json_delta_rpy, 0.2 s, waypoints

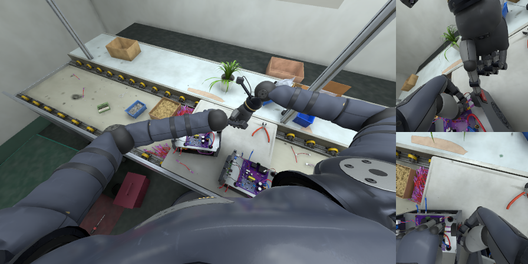R 418 -216 204, -31 79 -53, 42 -38 -82, 0, tips 13 38 123, 18 49 125, 6 44 68, -10 41 61, -21 40 55. L 444 -162 183, 4 10 -99, -94 35 0, 0, tips 13 -38 124, 17 -50 125, 6 -45 63, -10 -43 56, -22 -42 51. Base. Head -13 60. Camera 115 -15 729, 49 -11 -86, -23 -97 0

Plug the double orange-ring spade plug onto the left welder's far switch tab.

{"right": {"position": {"x": 1.6, "y": 6.2, "z": 0.0}, "rotation": {"roll": 0.4, "pitch": -0.2, "yaw": 0.1}, "thumb": {"thumb_x": 0.3, "thumb_y": 3.4, "thumb_z": -1.0}, "index": {"index_x": 0.3, "index_y": 3.1, "index_z": 0.1}, "middle": {"middle_x": 0.0, "middle_y": 0.0, "middle_z": -0.1}, "ring": {"ring_x": -0.1, "ring_y": 0.1, "ring_z": -0.1}, "little": {"little_x": -0.4, "little_y": -0.5, "little_z": -0.1}}, "left": {"position": {"x": -5.3, "y": -7.8, "z": -0.2}, "rotation": {"roll": -0.5, "pitch": 0.3, "yaw": -0.5}, "thumb": {"thumb_x": 5.0, "thumb_y": -27.6, "thumb_z": -12.7}, "index": {"index_x": 5.5, "index_y": 27.4, "index_z": -14.5}, "middle": {"middle_x": 0.0, "middle_y": 0.5, "middle_z": 0.4}, "ring": {"ring_x": -0.5, "ring_y": -0.6, "ring_z": 0.0}, "little": {"little_x": 0.6, "little_y": 0.2, "little_z": 0.3}}}
